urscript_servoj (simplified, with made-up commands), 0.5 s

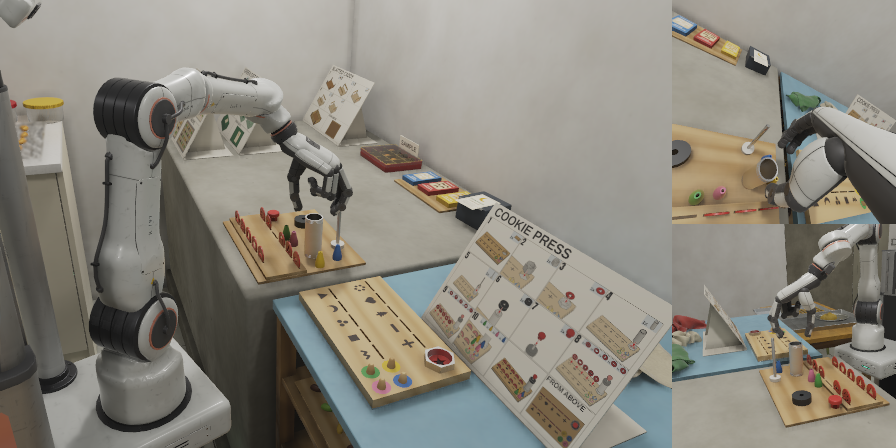R joints -29 3 100 -60 79 59, 586 153 976, 0 0 -100, 76 -65 0, 68, tips 21 22 177, 34 111 178, 9 111 178, -14 57 94, -30 55 84. Torso joints 356. Base. Camera -196 -792 1520, 60 67 -44, 76 -65 6
servoj([-0.4996, 0.0586, 1.7525, -1.0524, 1.3783, 1.0371])
rq_move(127)
set_thumb([0.021, 0.022, 0.177])
set_index([0.034, 0.111, 0.178])
set_middle([0.009, 0.111, 0.178])
set_ring([-0.014, 0.057, 0.094])
set_little([-0.030, 0.055, 0.084])
set_torso([0.356])
set_base([0.000, 0.000, 0.0000])

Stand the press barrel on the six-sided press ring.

servoj([-0.5138, 0.0764, 1.7521, -1.0424, 1.3570, 1.0548])
set_thumb([0.022, 0.022, 0.177])
set_ring([-0.014, 0.057, 0.093])
set_little([-0.029, 0.056, 0.083])
